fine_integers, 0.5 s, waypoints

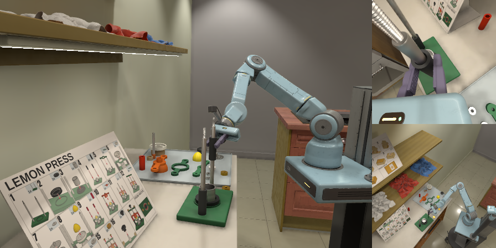R 583 179 201, 60 67 -43, 75 -67 0, 25. Base. Camera 733 1178 495, -6 -97 -22, -100 6 1
58294,17937,20104,-21329,-9564,-13562,2504,0,0,0

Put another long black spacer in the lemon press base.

58379,17847,11612,-21348,-9601,-13558,1846,-2,-1,-1
